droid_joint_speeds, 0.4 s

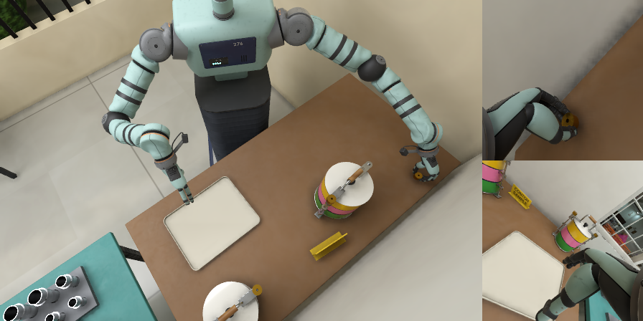R joints 46 48 -21 116 82 -109 66, 524 -195 194, 0 0 -100, 96 29 0, 81, tips 13 -10 103, 18 89 104, 3 90 105. L joints 35 65 -23 45 79 -47 22, 529 665 20, 0 0 -100, -87 -49 0, 18, tips 13 -22 105, 19 -53 106, 3 -52 106. Torso joints 222. Base. Camera 844 -4 1020, -43 0 -90, 12 99 -6

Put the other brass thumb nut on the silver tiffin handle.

[0.00, 0.00, 0.00, 0.00, 0.00, 0.00, 0.00, 0.00, 0.000, 0.000, 0.000, 0.000, 0.000, 0.000, 0.000, 0.000, 0.000, 0.08, 0.19, -0.02, 0.56, -0.02, -0.40, 0.44, 0.95, 0.000, 0.000, 0.000, 0.000, 0.000, 0.000, 0.000, 0.000, 0.000, 0.000, 0.000, 0.000, 0.000]
